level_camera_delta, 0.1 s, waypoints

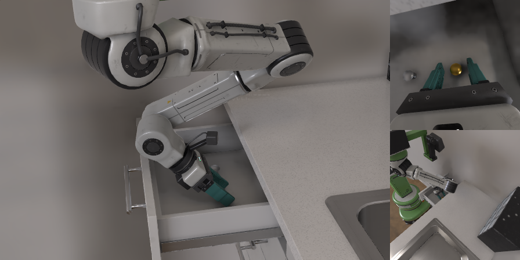R 30 736 1107, 66 74 11, 17 0 -99, 56. Camera 761, -2 46 89, 100 5 0

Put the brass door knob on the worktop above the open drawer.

R501503499499499500462
